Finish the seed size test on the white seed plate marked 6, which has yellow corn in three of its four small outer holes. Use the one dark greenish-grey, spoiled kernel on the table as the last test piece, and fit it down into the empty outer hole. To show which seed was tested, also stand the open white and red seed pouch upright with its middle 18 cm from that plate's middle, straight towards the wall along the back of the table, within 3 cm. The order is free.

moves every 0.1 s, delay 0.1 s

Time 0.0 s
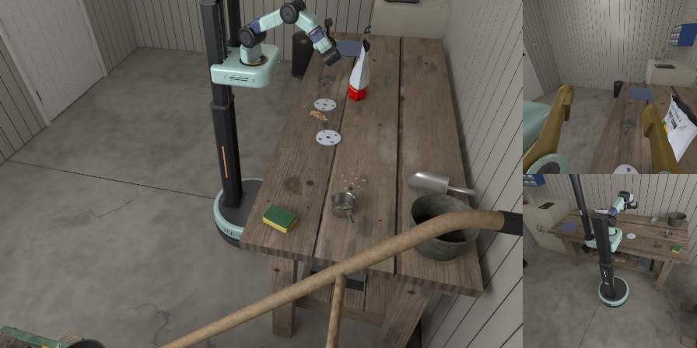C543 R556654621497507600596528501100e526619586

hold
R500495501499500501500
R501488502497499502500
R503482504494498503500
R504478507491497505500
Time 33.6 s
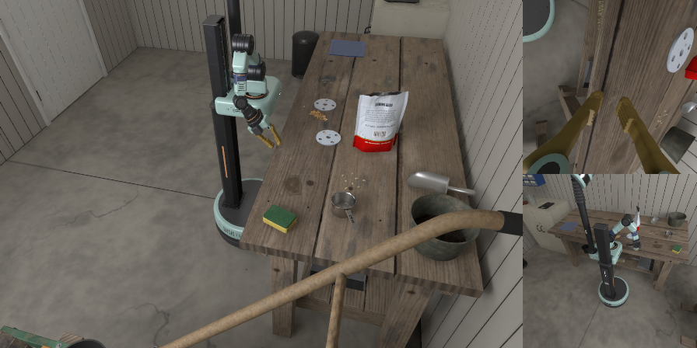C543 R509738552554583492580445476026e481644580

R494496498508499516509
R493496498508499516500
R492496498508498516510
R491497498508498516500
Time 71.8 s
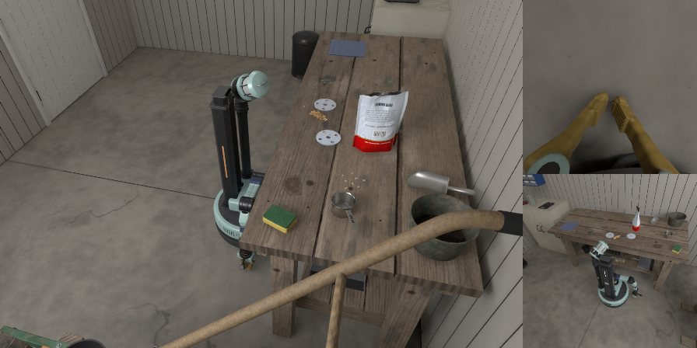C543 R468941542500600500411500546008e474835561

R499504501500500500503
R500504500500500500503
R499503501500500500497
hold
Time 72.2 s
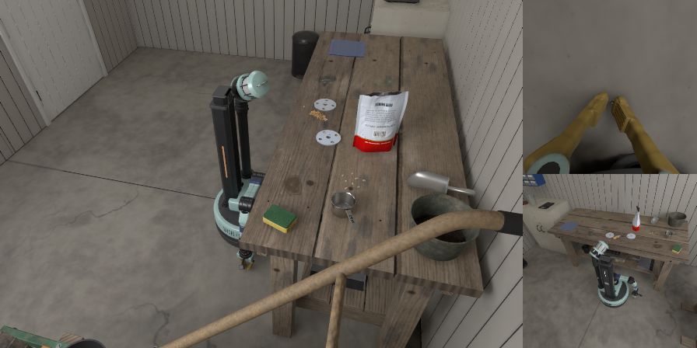C543 R468941542500600500411500546008e474836561

hold
R499504501
hold
hold
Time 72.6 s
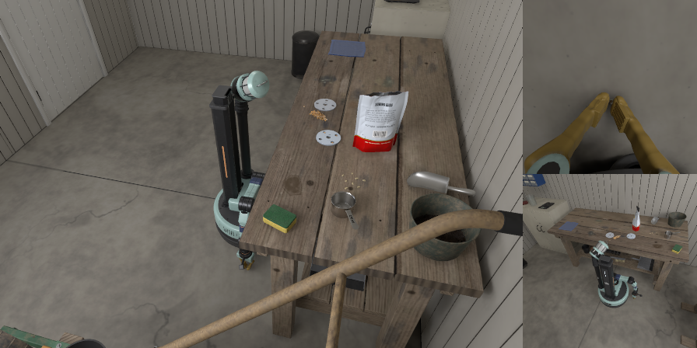C543 R468941542500600500411500546003e473836561

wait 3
R500502501
R500502500
R500501500
hold
R500500500
hold
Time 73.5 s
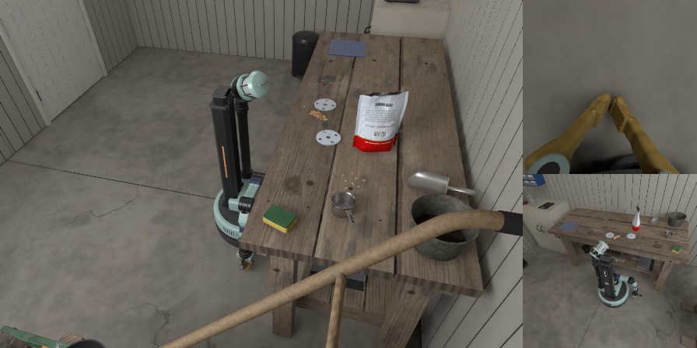C543 R468942542500600500411500546002e473836561

hold
R500499500
hold
R500499500
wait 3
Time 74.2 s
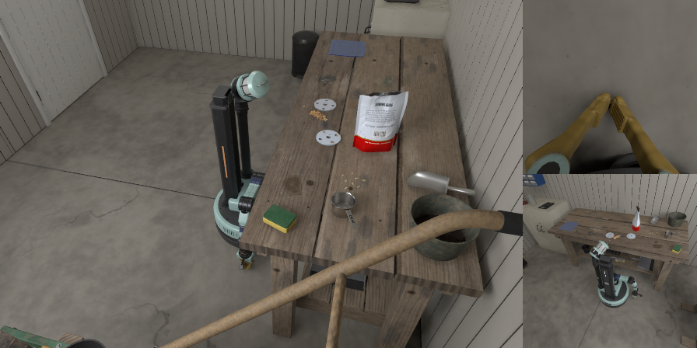C543 R468941542500600500411500546002e473835561

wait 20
R500499500
R500497500
R500494500e500494500
R500490500e500490500
R500487500e500487500
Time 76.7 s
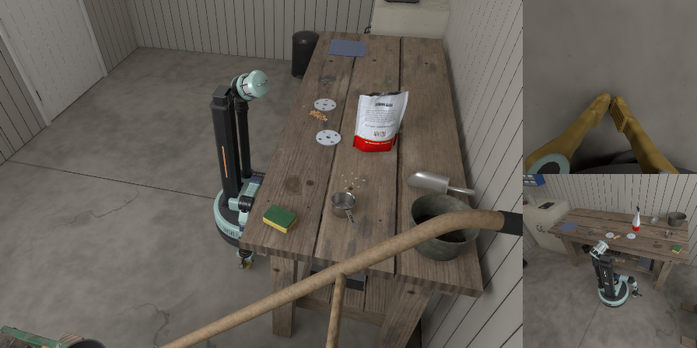C543 R468939542500600500411500546002e473834561

R500484500e500484500
R500481500e500481500
R500478500e500478500
R500475500e500476500
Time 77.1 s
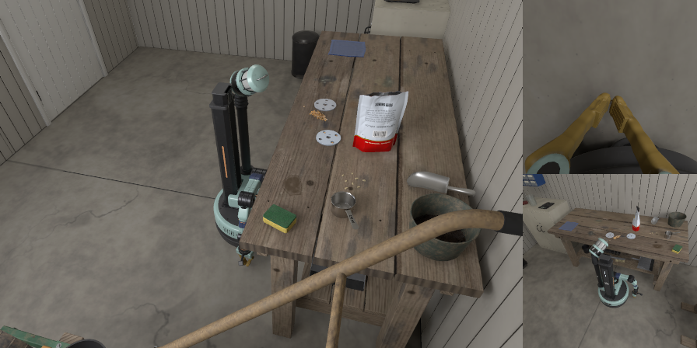C543 R468932542500600500411500546002e473827561

R500474500e500475501
R500479500e500479500
R500480500e500481500
R500482500e500482500
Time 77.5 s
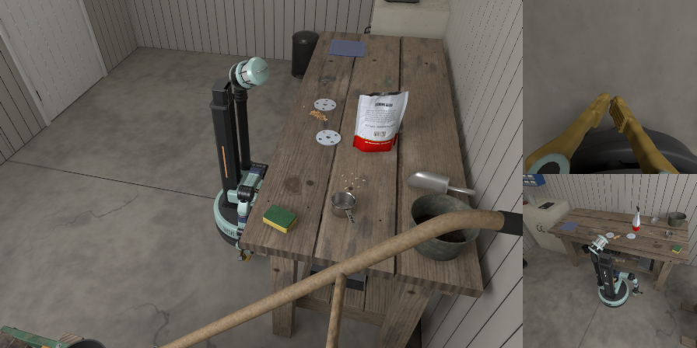C543 R468922542500600500411500546002e473817561

R500483500e500483500
R500483500e500483500
R500484500e500484500
R500485500e500485499
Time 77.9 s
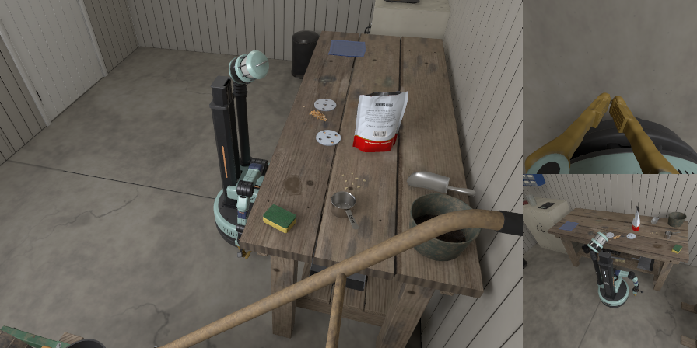C543 R468914542500600500411500546002e473809562

R500482500e500482499
R500477500e500477500
R500477500e500477500
R500478500e500478500
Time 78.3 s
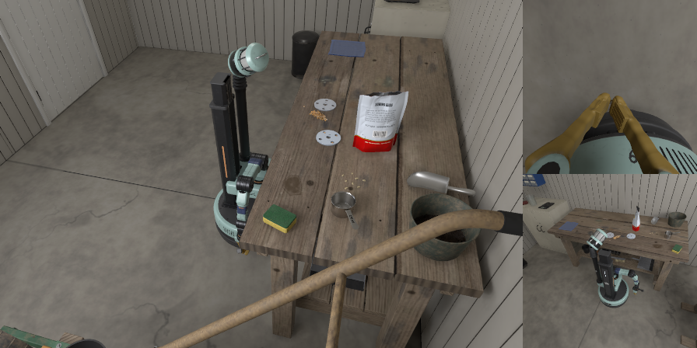C543 R468905542500600500411500546002e473801561

R500479500e500479500
R500479500e500480500
R500480500e500480500
R500480500e500480500
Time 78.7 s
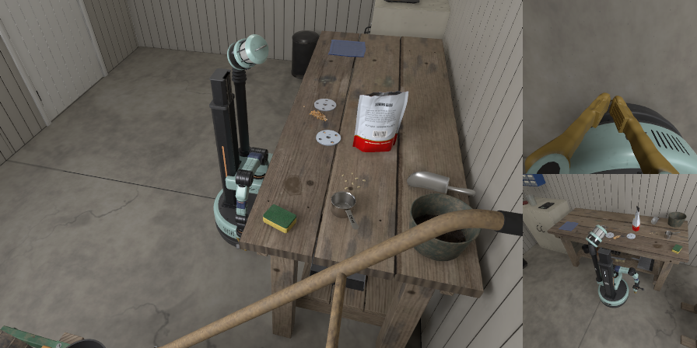C543 R468896542500600500411500546002e473792561

R500480500e500480500
R500480500e500480500
R500480500e500480500
R500480500e500480500
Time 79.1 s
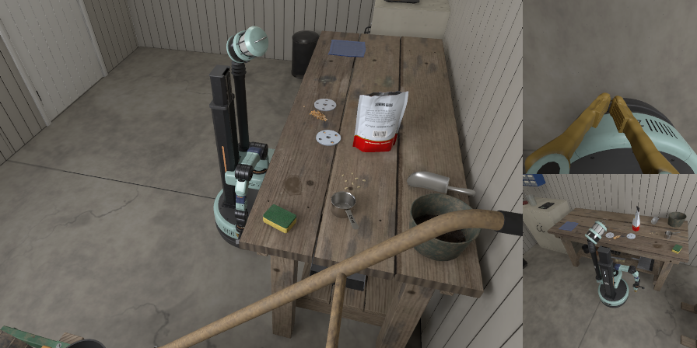C543 R468888542500600500411500546002e473783561

R500480500e500480500
R500480500e500480500
R500481500e500481500
R500481500e500481500
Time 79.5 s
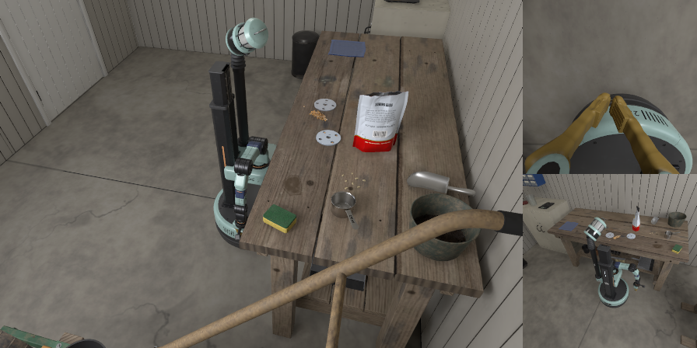C543 R468879542500600500411500546002e473775561

R500481500e500481500
R500481500e500481500
R500481500e500481500
R500481500e500481500
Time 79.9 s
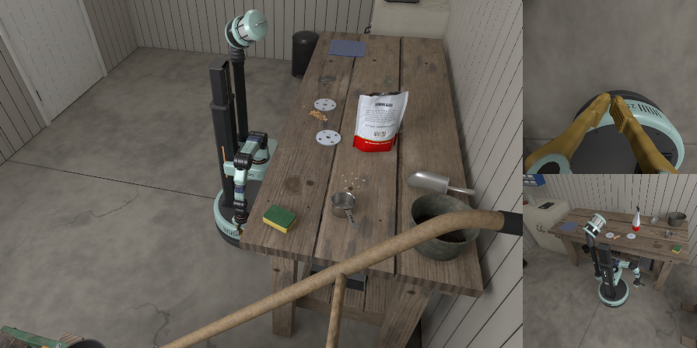C543 R468871542500600500411500546002e473767561

R500481500e500481500
R500482500e500481500
R500481500e500481500
R500481500e500481500
